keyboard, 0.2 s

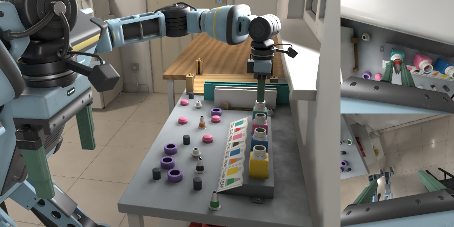R -155 245 398, 0 100 0, -23 0 -97, 110. L 260 388 967, 0 100 -1, -25 -1 -97, 20. Base. Camera 515, -2 41 91, 100 5 0

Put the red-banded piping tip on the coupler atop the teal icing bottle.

L> z12
